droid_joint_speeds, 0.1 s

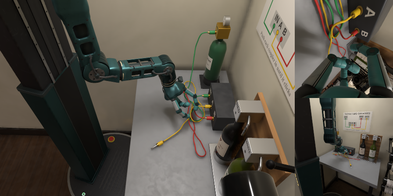R joints -38 -5 85 -3 -69 67, 409 133 838, 70 -24 -67, 54 -42 73, 40, tips 0 30 107, 24 14 152, -24 14 152. Torso joints 829. Base. Camera 458 -484 1636, -23 61 -76, 95 33 -3

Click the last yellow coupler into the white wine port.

[-0.03, 0.12, -0.06, -0.15, -0.33, 1.17, 0.73, 0.000, 0.000, 0.000, 0.000, 0.000, 0.000, 0.000, 0.000, 0.000, 0.000, 0.000, 0.000, 0.00]
